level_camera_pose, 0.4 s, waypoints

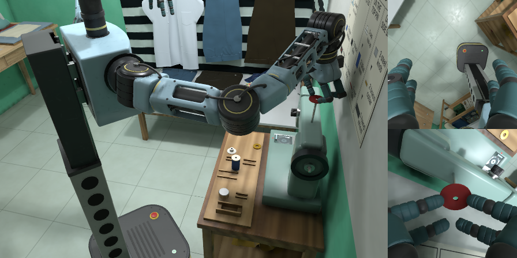R 345 476 759, 17 98 6, -25 -1 97, 26, tips 19 -17 109, 19 25 109, -19 12 108, -19 -12 107. L -154 344 1309, 0 100 0, 48 0 -88, 112, tips 19 66 131, 19 -66 131, -19 -66 131, -19 66 131. Base. Camera 819, -3 59 80, 100 5 0
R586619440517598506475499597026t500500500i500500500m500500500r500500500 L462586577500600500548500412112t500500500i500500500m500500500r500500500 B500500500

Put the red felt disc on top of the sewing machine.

R586630440516598506475498597012t500503499i500496499
